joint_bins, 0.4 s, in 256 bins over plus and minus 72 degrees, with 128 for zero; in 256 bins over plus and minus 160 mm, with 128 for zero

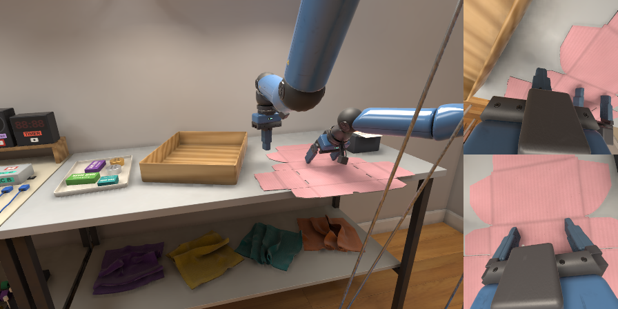R joints -31 7 77 -22 -49 35, 563 -2 761, 64 5 -77, 8 -100 0, 94. L joints -2 26 68 0 -94 15, 593 198 812, 0 0 -100, 23 -97 0, 0. Torso joints 692. Base. Camera -321 458 1121, 93 -13 -34, -15 -99 -3

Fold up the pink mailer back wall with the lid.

129 125 132 129 128 126 255 128 128 128 128 128 128 1 128 128 128 128
